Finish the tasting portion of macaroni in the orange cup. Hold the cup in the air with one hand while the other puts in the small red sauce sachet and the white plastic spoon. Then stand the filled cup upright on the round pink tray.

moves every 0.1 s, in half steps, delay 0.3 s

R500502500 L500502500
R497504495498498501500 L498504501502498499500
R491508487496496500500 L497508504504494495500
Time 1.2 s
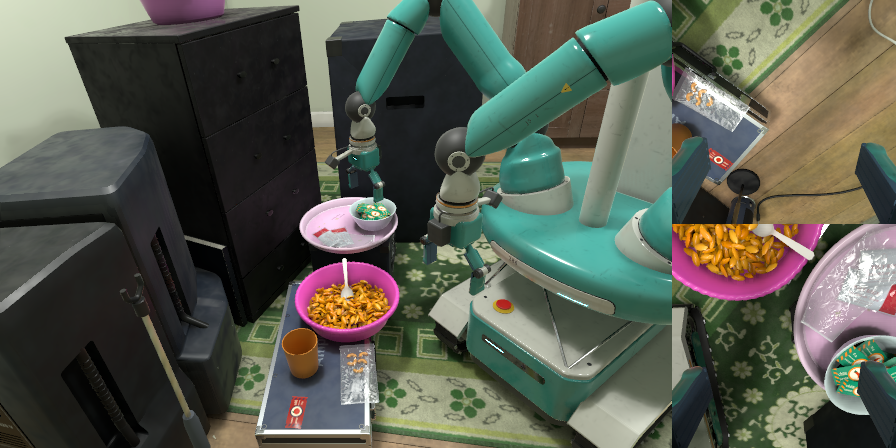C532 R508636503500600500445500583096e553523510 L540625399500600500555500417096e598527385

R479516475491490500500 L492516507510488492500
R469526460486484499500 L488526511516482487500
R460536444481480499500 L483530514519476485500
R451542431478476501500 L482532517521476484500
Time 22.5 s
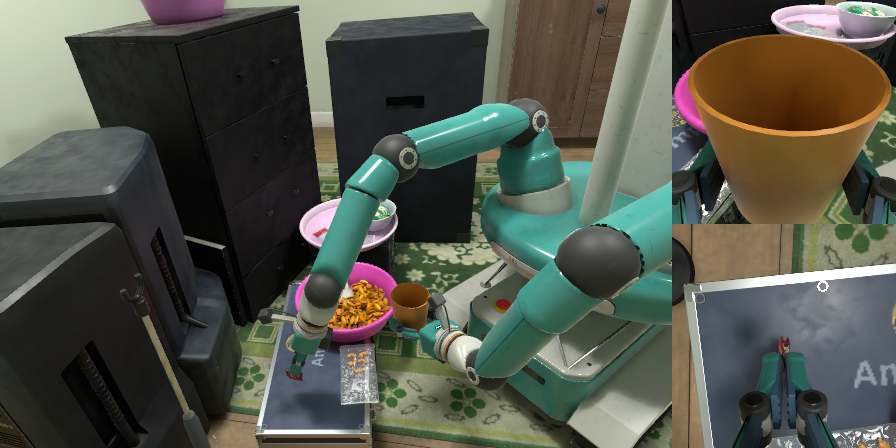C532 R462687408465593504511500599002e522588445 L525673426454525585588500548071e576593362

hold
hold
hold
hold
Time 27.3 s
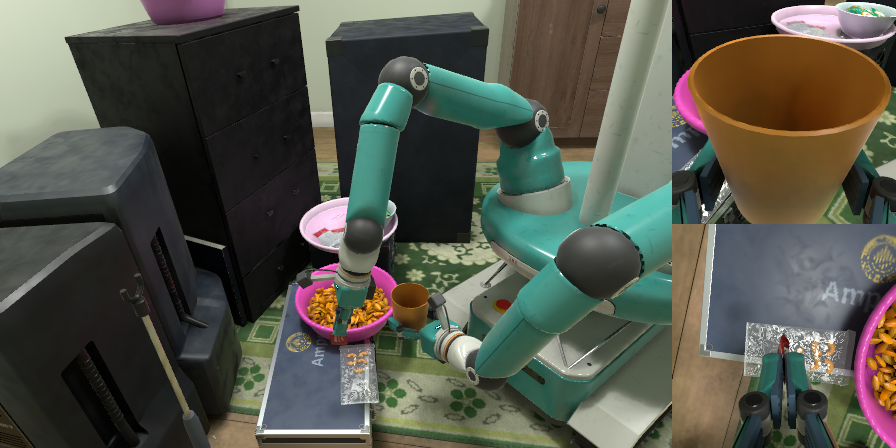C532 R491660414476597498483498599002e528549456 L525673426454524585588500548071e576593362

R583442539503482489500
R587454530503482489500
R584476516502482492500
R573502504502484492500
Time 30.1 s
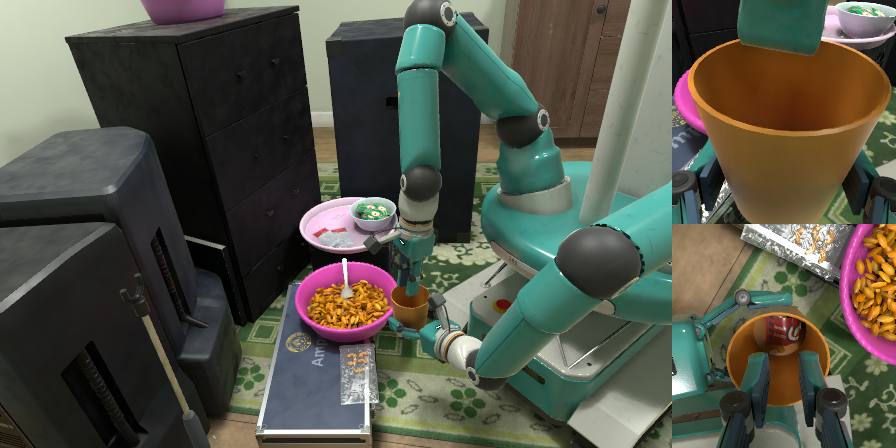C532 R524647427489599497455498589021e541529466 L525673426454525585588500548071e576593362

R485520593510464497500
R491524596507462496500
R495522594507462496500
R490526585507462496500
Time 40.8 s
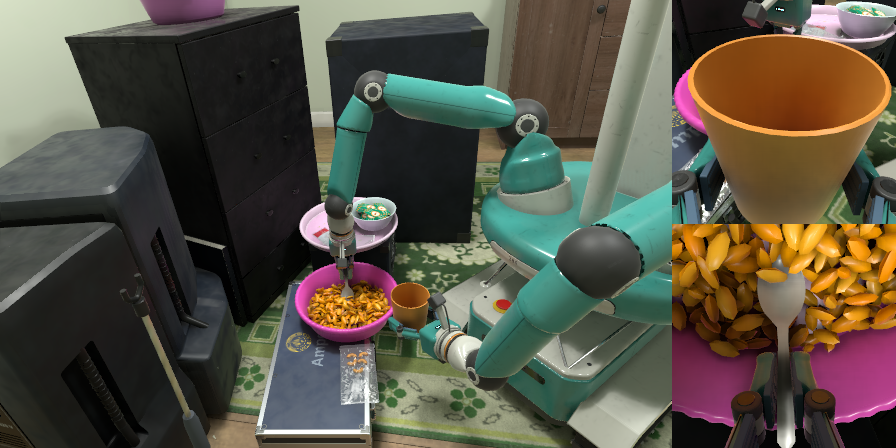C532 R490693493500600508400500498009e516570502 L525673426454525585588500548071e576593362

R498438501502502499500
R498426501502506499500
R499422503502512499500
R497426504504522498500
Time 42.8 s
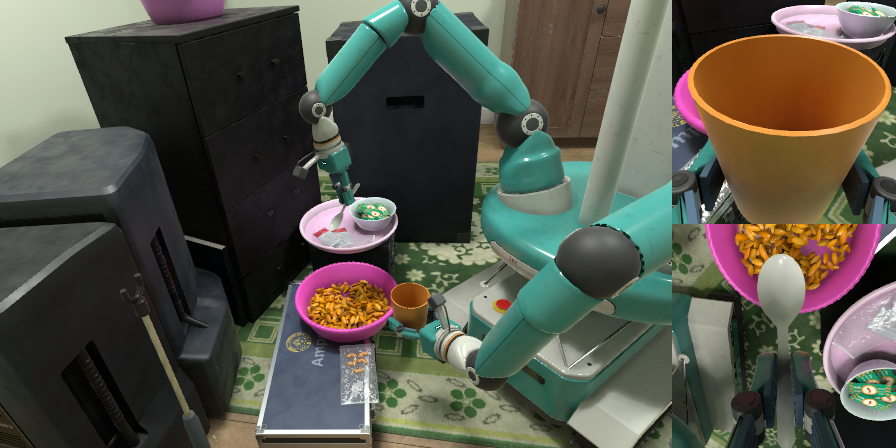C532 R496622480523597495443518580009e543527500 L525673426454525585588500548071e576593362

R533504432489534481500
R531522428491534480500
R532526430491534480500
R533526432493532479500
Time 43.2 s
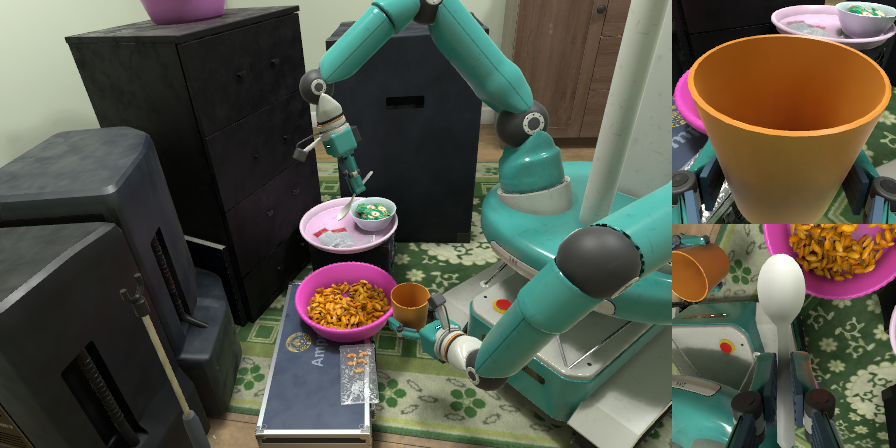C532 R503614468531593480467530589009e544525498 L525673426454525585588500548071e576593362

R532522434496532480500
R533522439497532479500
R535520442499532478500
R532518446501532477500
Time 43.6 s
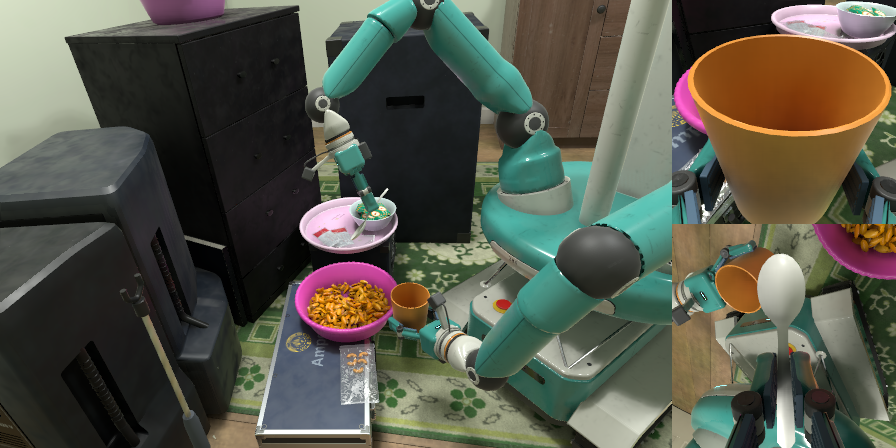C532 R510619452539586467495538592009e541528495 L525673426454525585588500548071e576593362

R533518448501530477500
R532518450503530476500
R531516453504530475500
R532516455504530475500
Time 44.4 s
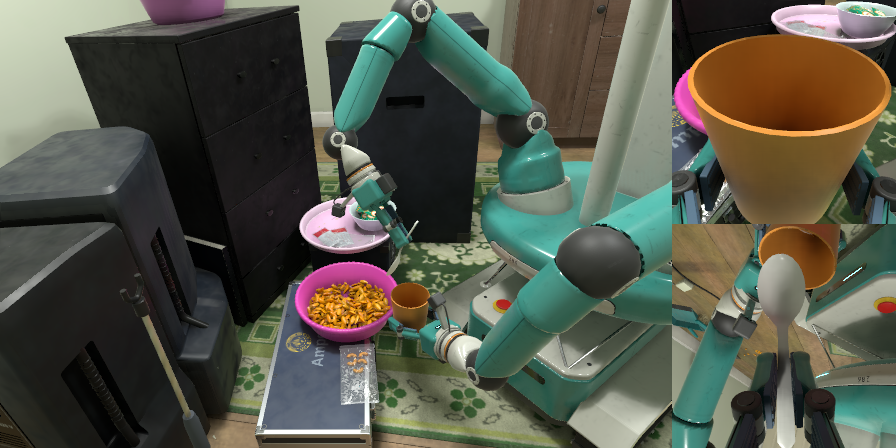C532 R524626430548572450548526584009e535532488 L525673426454525585588500548071e576593362

R524512473507522480500
R519508481506516485500
R511506487504510491500
hold
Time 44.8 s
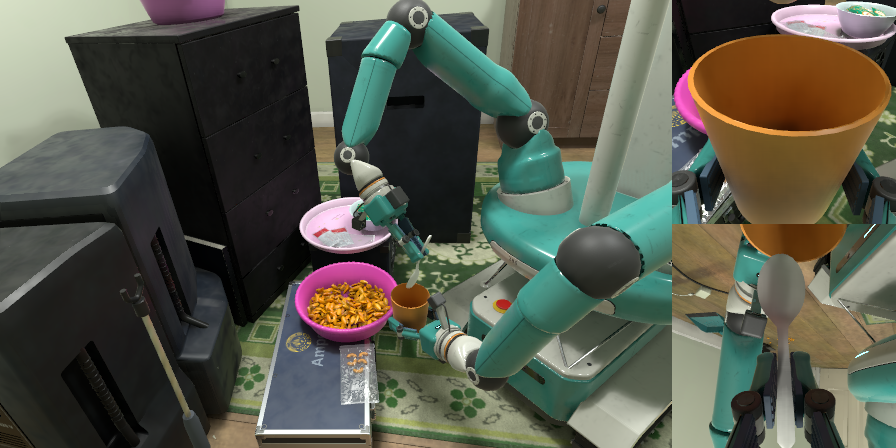C532 R530629422549567445567511573009e533534485 L525673426454525585588500548071e576593362

hold
R501502502
hold
hold
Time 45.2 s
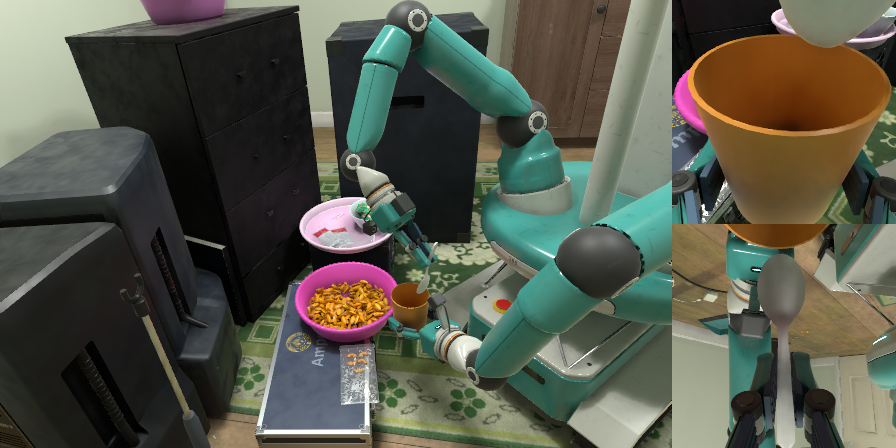C532 R532630420550565443572505569009e533535484 L525673426454525585588500548071e576593362

hold
R498512501
R496526505
R489548508
R485562510
R483570511
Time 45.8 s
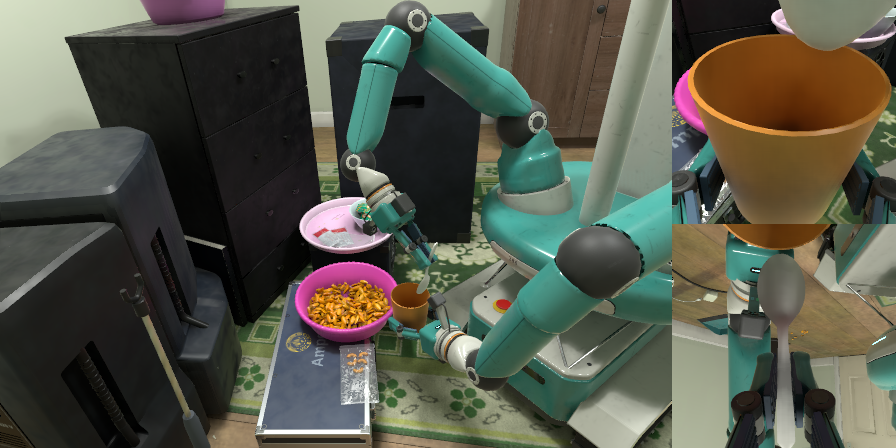C532 R532631420550565443572505569009e532536484 L525673426454525585588500548071e576593362

R486568512
R488560511
R490548508
R491532505
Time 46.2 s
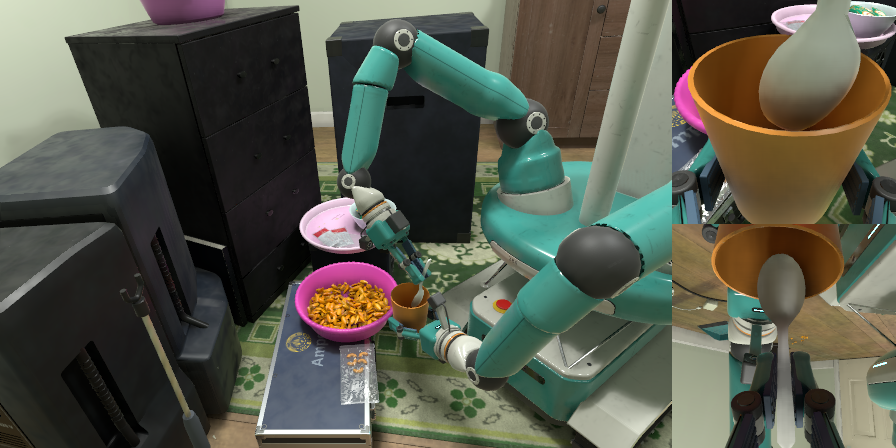C532 R529644422550565443572505569009e524547483 L525673426454525585588500548071e576593362

R496520505500500500520
R499510503
hold
hold
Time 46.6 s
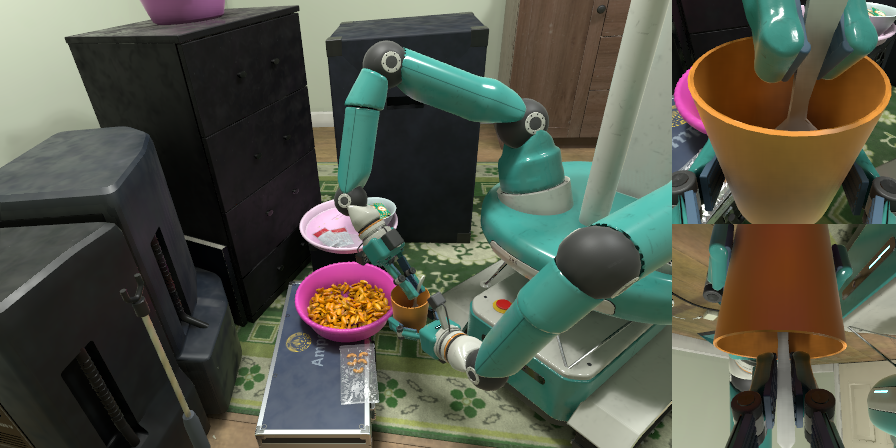C532 R527653424550565443572505569009e521553483 L525673426454525585588500548071e576593362

hold
hold
hold
hold
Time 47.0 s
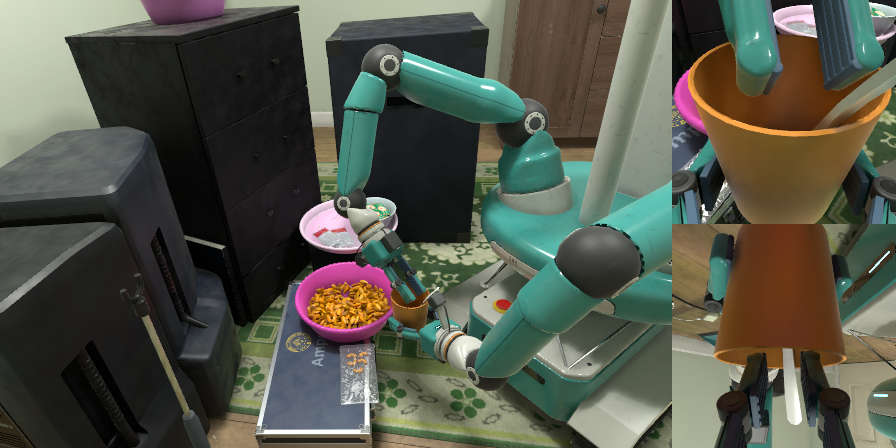C532 R527654424550565443572505569029e521553483 L525673426454525585588500548071e576593362

R496494505
R490484510
R482472512501502502500
R478468510503504501500
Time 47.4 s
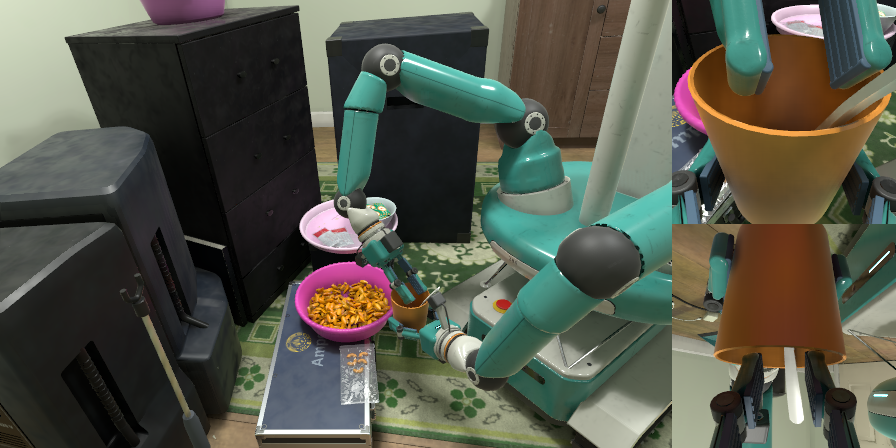C532 R527654424550565443572505569029e521553483 L525673426454525585588500548071e576593362

R475472496505510502500
R477482478509516504540
R484494479512522505540
R494504494515524506540
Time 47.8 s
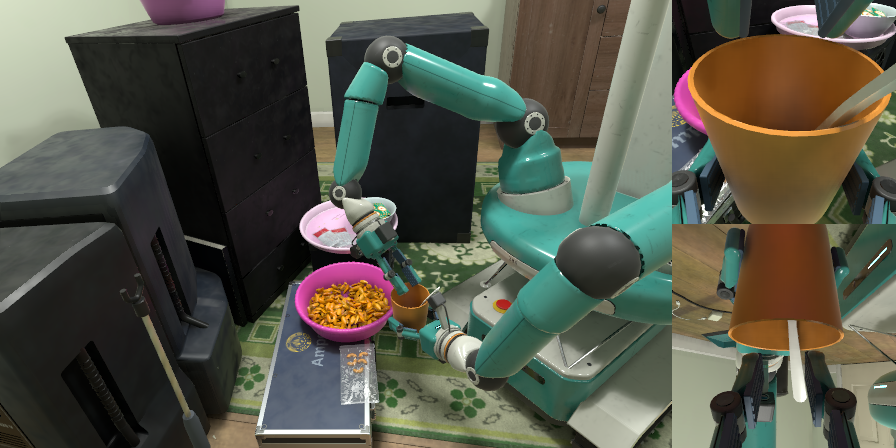C532 R523648426549566443574504567029e523548485 L525673426454525585588500548071e576593362

R503506521514522504540
R510502543511518503540
R509502545506512503534
R507500533504508503500
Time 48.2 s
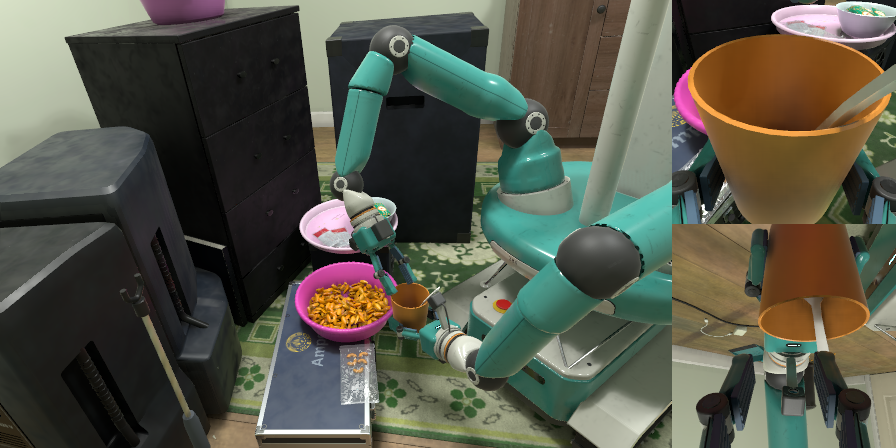C532 R520646423537573443583501555055e526543485 L525673426454525585588500548071e576593362

R503502519503504501500
hold
hold
hold
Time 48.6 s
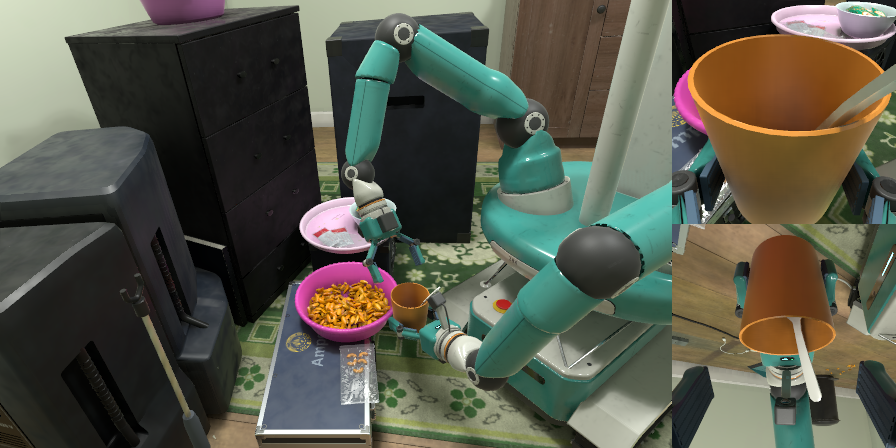C532 R521646431531576443588500548096e529540490 L525673426454525585588500548071e576593362

hold
hold
R503514494
R507528487
R512544480
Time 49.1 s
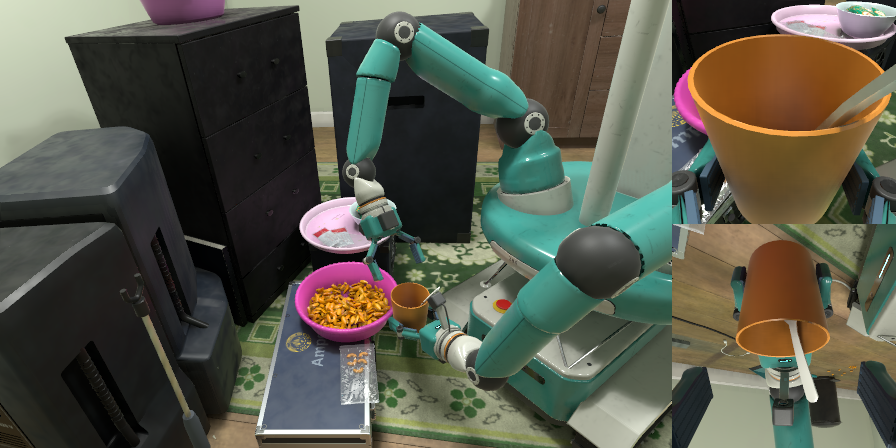C532 R521646432531577443588500548096e529540490 L525673426454525585588500548071e576593362

R515556473
R516558471
R513552474
R511538483
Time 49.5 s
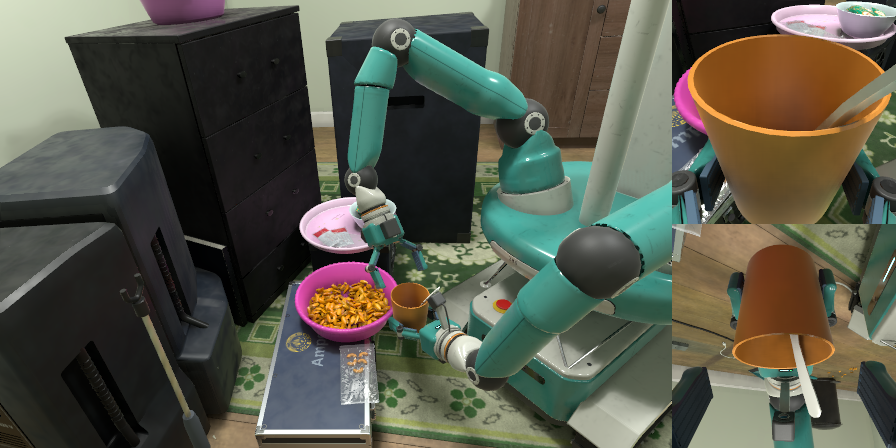C532 R523653428531576444588500548096e524546486 L525673426454525585588500548071e576593362

R507524492
R503510496
hold
hold
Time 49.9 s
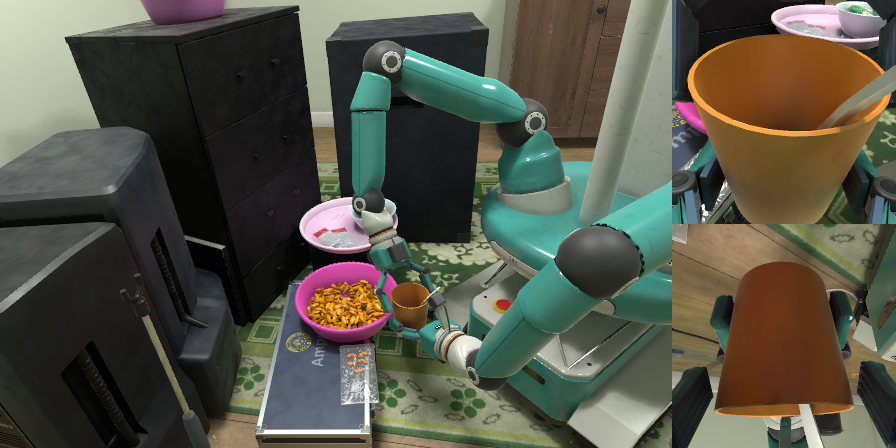C532 R526663424531576444588500548096e521553482 L525673426454525585588500548071e576593362

R500500500500500500480
hold
hold
hold
hold
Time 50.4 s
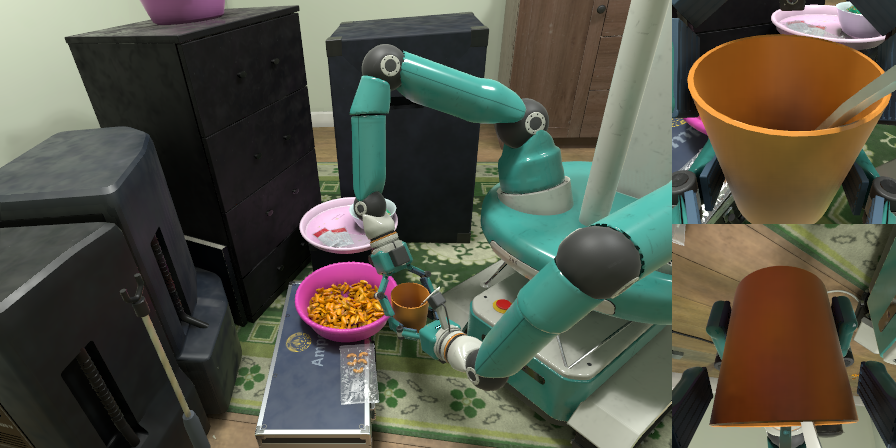C532 R526663423531577444588500548096e521553481 L525673426454525585588500548071e576593362

hold
hold
hold
hold
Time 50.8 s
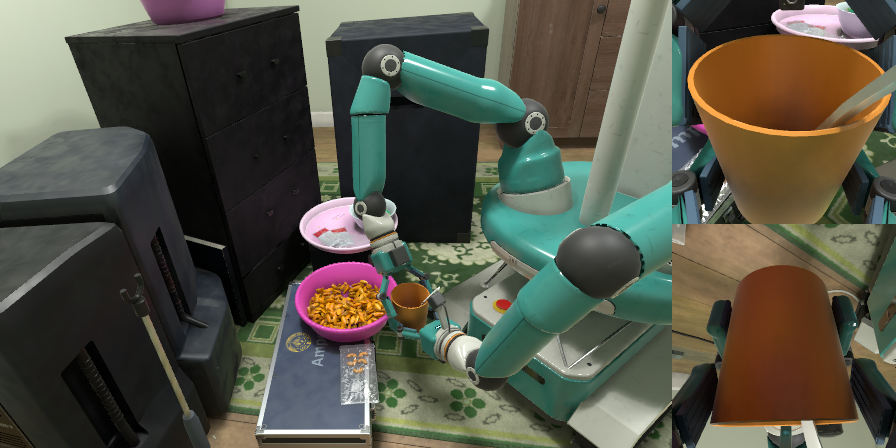C532 R526663423531577444588500548078e521553482 L525673426454525585588500548071e576593362

hold
hold
L500502500500500500525
hold
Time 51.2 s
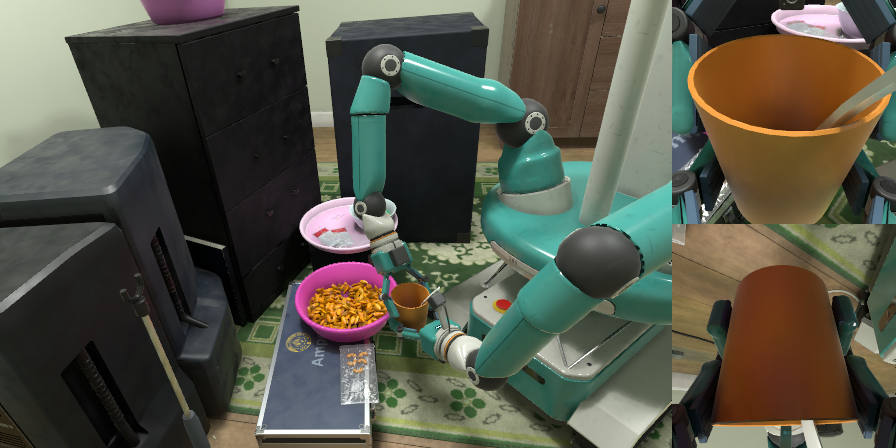C532 R526663423531577444588500548078e521553481 L525673426454525585588500548071e576593362

hold
hold
hold
hold
L504498495
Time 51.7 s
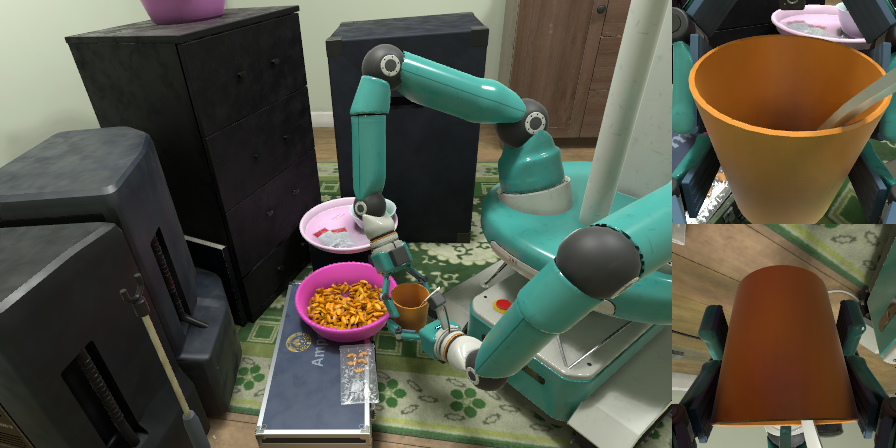C532 R526663423531577444588500548078e521553481 L525673426454525585588500548095e576593362

L509494484
L519488464
L533480443
R499498507500502500500 L540474428
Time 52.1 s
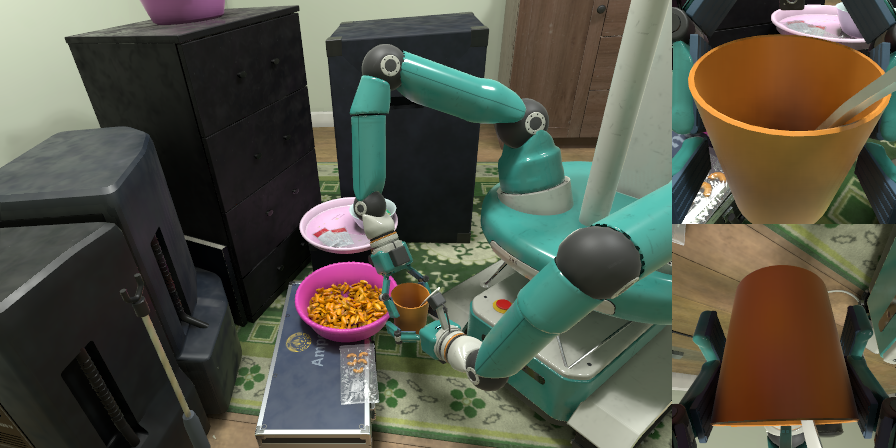C532 R526663423531577444588500548078e521553481 L525673425454525585588500548096e577592361

R496494518500506500500 L544472421
R488486536500514500500 L540476431
R479476557500522500500 L529482448
R472468579500530500500 L518490470
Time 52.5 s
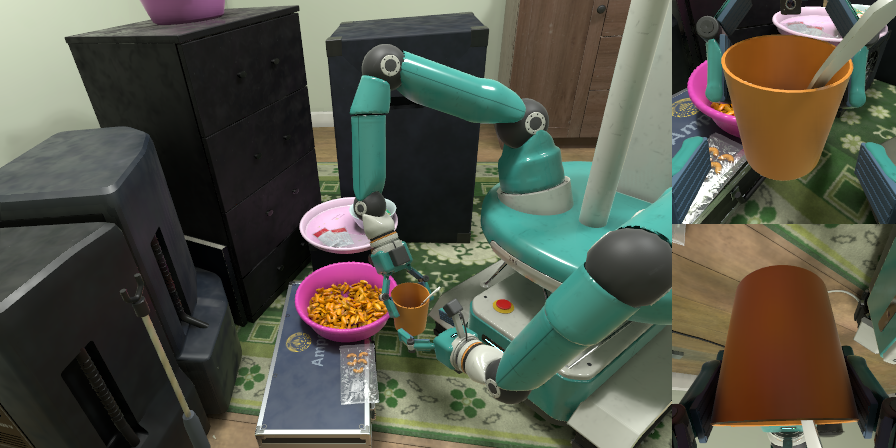C532 R526663424530577443588500547078e521552483 L532668412453525585588500548096e585587349

R470462591500534500500
R469460597500536500500 L502500499
R467458598500538500500
R466460601500538500500
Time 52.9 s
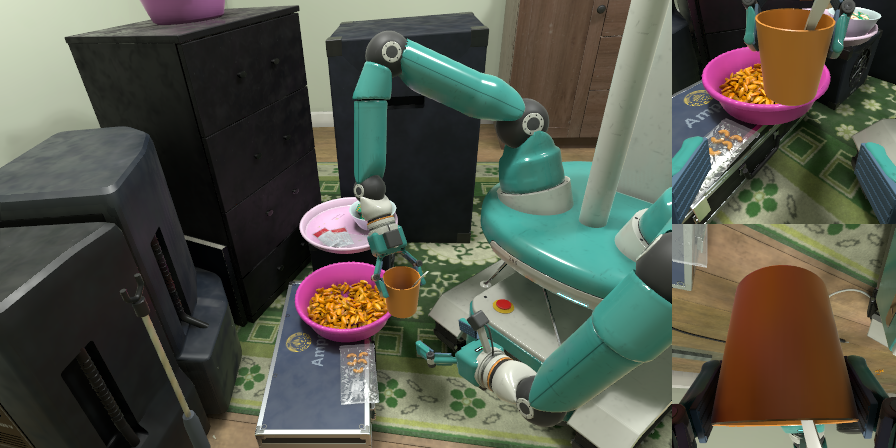C532 R521657438519576439595500530078e526545497 L538664402454525585588500548096e590584344

R466460601500538500500
R466460601502536499500
R465458599502536499500
R465462599500538500500
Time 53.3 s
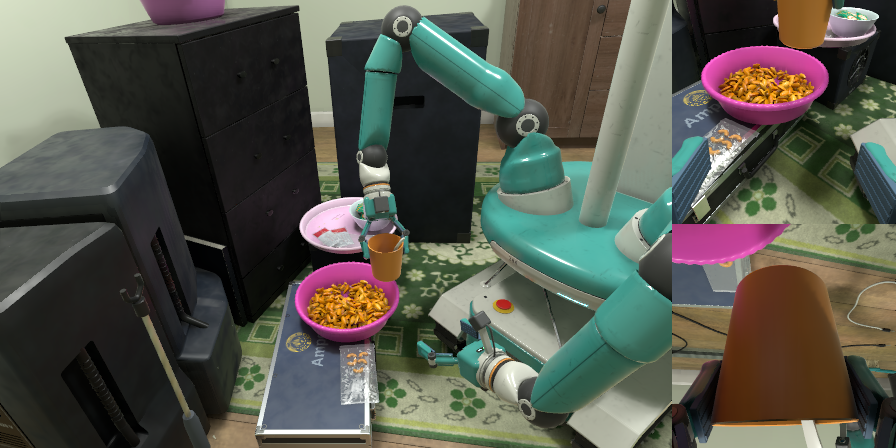C532 R514648459501576435600500502078e538536512 L538664402454525585588500548096e590584344

R466468601500538500500
R465482603500538500500
R465496603500538500500
R465512603500538500500
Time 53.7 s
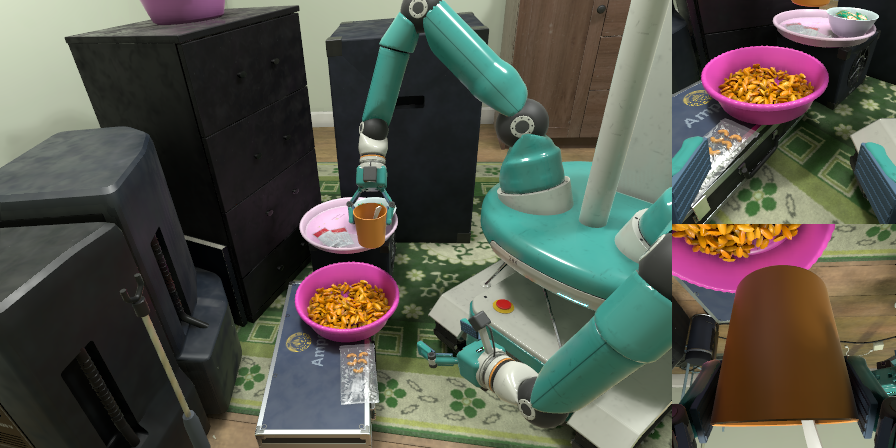C532 R507639481484576438597500474078e549530519 L538664402454525585588500548096e590584344

R465524603502538499500
R464532604502540499500
R465534606501540502500
R466534605501540502500
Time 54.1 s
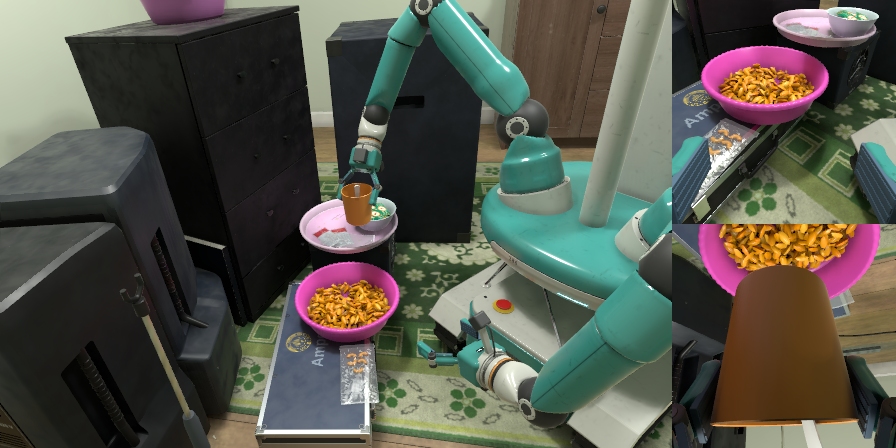C532 R499639503467576444586500448078e551532525 L538664402454525585588500548096e590584344

R466534605500540500500
R465532606502540499500
R465532608503540501500
R466536601501538502500
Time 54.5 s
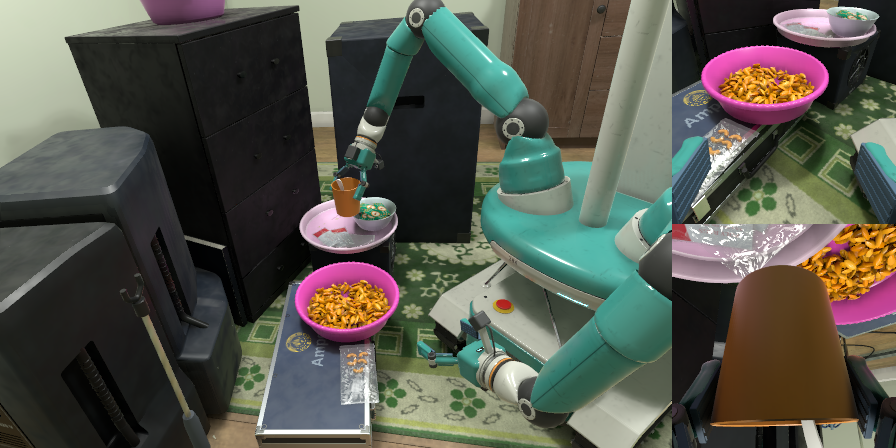C532 R492645526452576456567500426078e550540533 L538664402454525585588500548096e590584344

R470542591500534500500
R477546574502528499500
R482550551503520501500
R490548528501512502500
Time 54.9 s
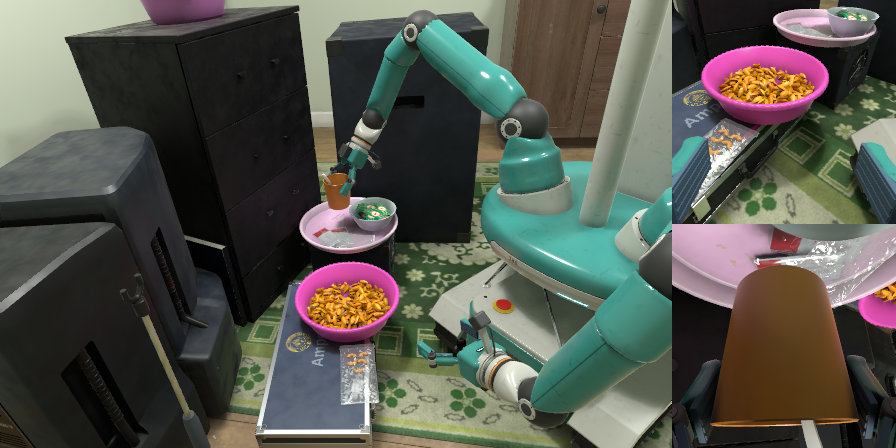C532 R485653548442576471544499410078e548550540 L538664402454525585588500548096e590584344

R497538511
R498524501
hold
hold
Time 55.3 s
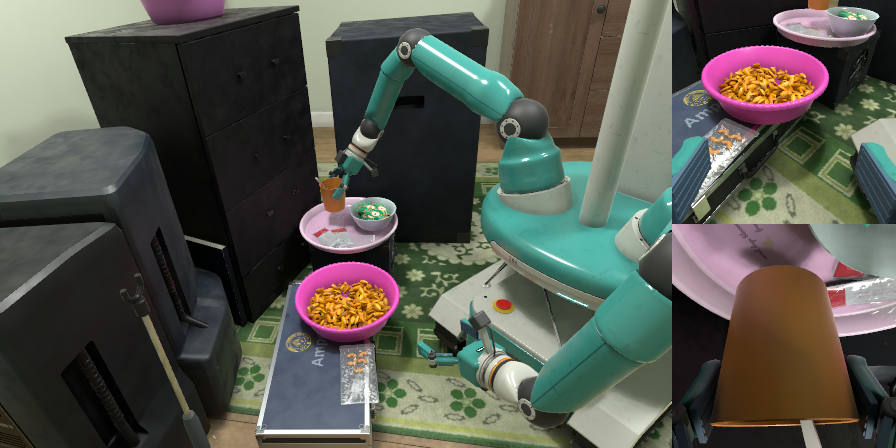C532 R482662558439576479532500405078e546559544 L538664402454525585588500548096e590584344

hold
R500514500
R500528500
R503536501
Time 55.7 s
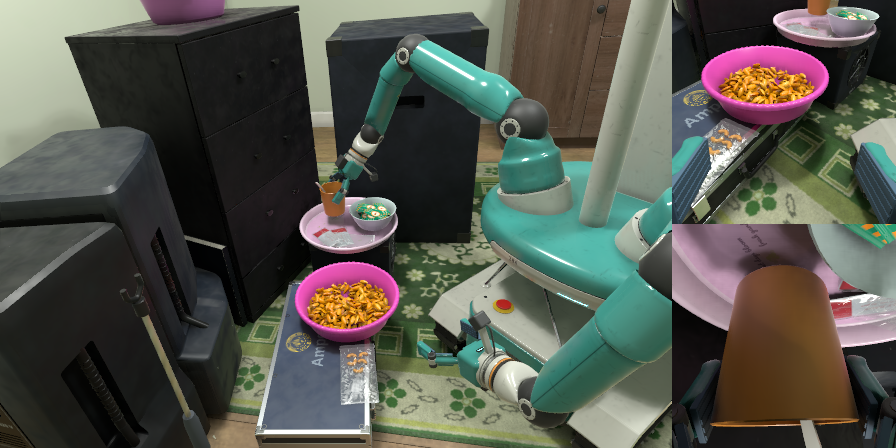C532 R482664558439576479532500405078e545559544 L538664402454525585588500548096e590584344

R503534501
R500526500
R500518500
R500508500
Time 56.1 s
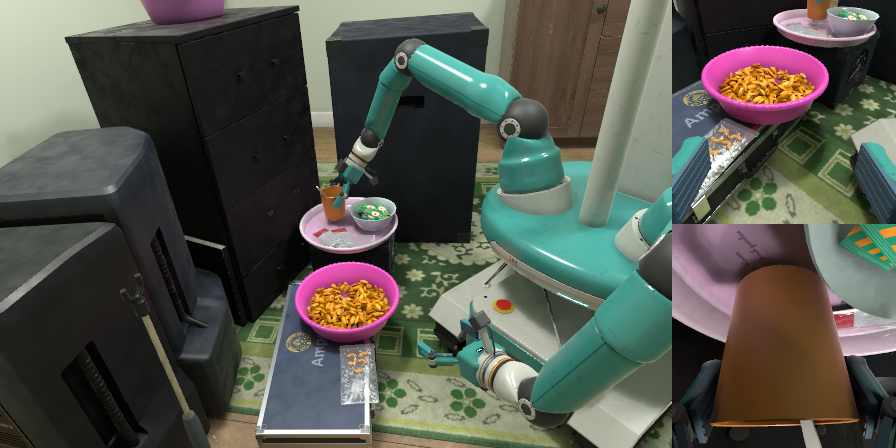C532 R482670558439576479532500405078e544565545 L538664402454525585588500548096e590584344

R502506499500500500497
hold
hold
hold
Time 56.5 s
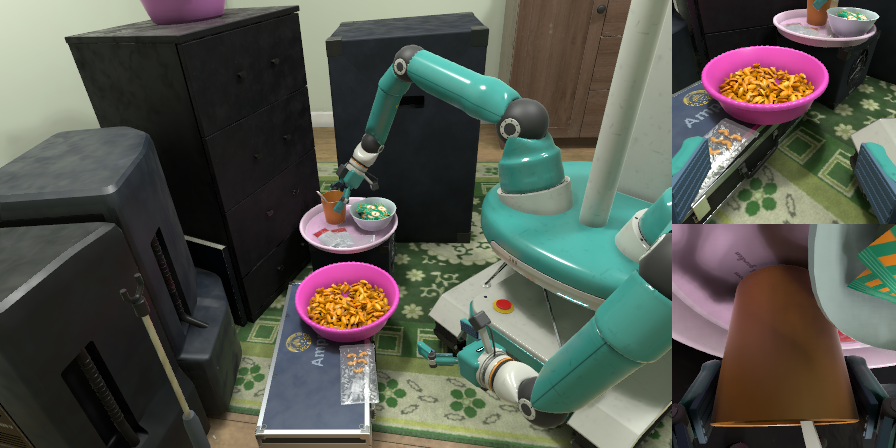C532 R482672558439576479532500405078e544566545 L538664402454525585588500548096e590584344

hold
hold
R502506499499500498518
hold
hold
